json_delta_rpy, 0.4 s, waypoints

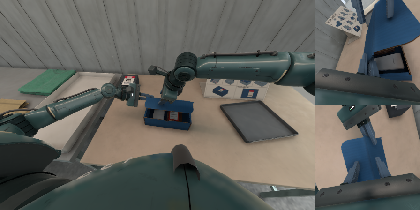R 459 63 208, 30 35 -89, 95 1 32, 46. L 507 130 150, 40 -82 -41, -70 1 -71, 5. Base. Head 11 47. Camera 107 15 538, 67 13 -73, 19 -98 0

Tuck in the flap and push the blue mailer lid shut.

{"right": {"position": {"x": 0.8, "y": -0.8, "z": -59.1}, "rotation": {"roll": -0.2, "pitch": -8.0, "yaw": 0.0}, "grip": 0.42}, "left": {"position": {"x": -11.8, "y": 0.2, "z": -14.0}, "rotation": {"roll": -0.9, "pitch": -11.0, "yaw": 0.5}, "grip": 0.03}, "base": {"forward": 0.0, "left": 0.1, "turn_left": 0.0}, "head": {"pan": -0.1, "tilt": 0.0}}
